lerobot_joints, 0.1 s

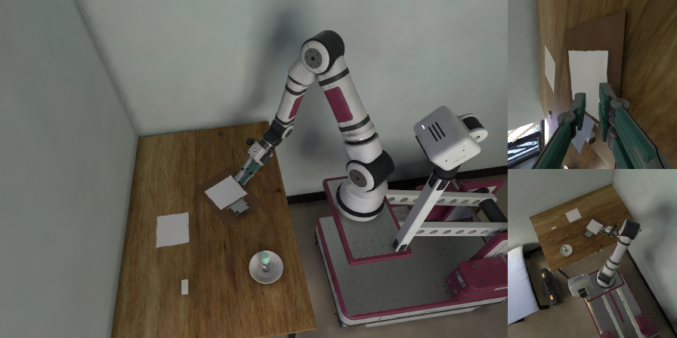R joints 57 31 11 136 -87 -47 -74, 760 -160 789, 71 40 -58, -51 -27 -82, 16. Torso joints 248. Camera 753 626 1778, -4 -64 -77, -99 13 -6
{"j1.pos": 57.1, "j2.pos": 31.4, "j3.pos": 11.5, "j4.pos": 135.9, "j5.pos": -87.0, "j6.pos": -46.8, "j7.pos": -73.8, "grip.pos": 14, "t1.pos": 247.5}

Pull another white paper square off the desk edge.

{"j1.pos": 58.3, "j2.pos": 26.4, "j3.pos": 11.0, "j4.pos": 137.1, "j5.pos": -89.9, "j6.pos": -48.1, "j7.pos": -69.2, "grip.pos": 18, "t1.pos": 247.5}
